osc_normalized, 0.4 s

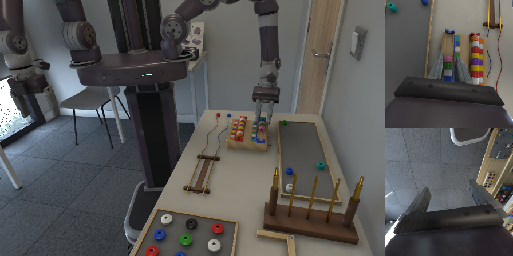R 315 -265 204, 0 0 -100, 0 100 0, 94. L 221 496 77, 61 -21 -77, -32 -95 0, 30. Base. Camera 1039 290 519, -87 -6 -49, -3 100 -8

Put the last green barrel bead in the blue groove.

[0.002, 0.000, -0.001, 0.000, 0.000, 0.000, -1.00, -0.065, 0.094, 0.106, 0.294, 0.516, -0.537, 0.36, 0.000, 0.000, 0.000]
